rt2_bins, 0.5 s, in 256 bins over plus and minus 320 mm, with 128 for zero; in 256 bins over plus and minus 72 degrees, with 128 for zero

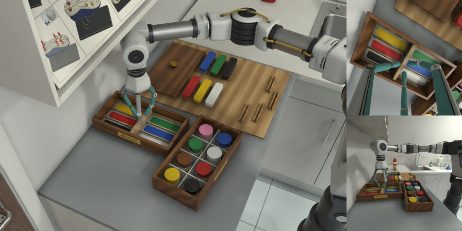R 677 -159 73, 0 0 -100, -98 18 0, 27, tips 0 -20 199, 17 10 200, -17 10 199. Base. Camera 301 682 1087, 20 -64 -74, -96 -29 0

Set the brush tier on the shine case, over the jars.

0 128 128 115 128 128 128 215 128 128 128 128 128 128 128 128 128 128 128 128
